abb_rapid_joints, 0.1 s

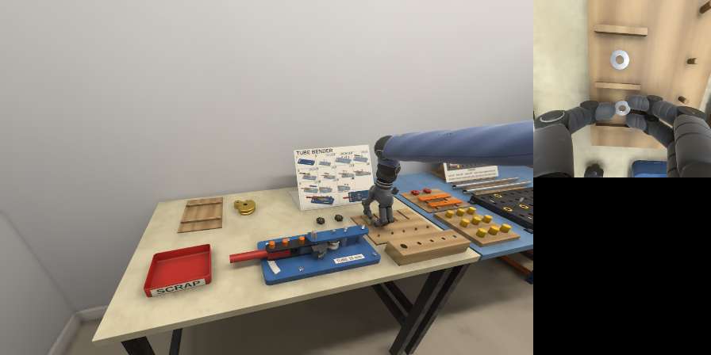R joints 110 23 -129 70 -67 27 -71, 959 -254 10, 0 0 -100, -89 -46 0, 15, tips 0 -21 158, 15 17 160, -15 17 159. Torso joints 588. Base. Camera 146 19 584, 86 24 -45, 26 -97 0
MoveAbsJ [109.6,23.1,-128.9,70.3,-66.6,26.8,-70.8], vmax, fine, tool0;
g_MoveTo 15.1;
Set_thumb [0.0,-20.8,158.1];
Set_index [15.2,16.8,159.6];
Set_middle [-15.2,16.7,159.4];
Set_torso [587.9];
Set_base [0.0,0.0,0.0];

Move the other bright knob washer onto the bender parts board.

MoveAbsJ [109.6,23.1,-128.9,70.4,-66.5,26.7,-70.7], vmax, fine, tool0;
g_MoveTo 0.3;
Set_thumb [0.0,-17.9,156.7];
Set_index [15.2,14.3,158.6];
Set_middle [-15.2,15.2,158.6];
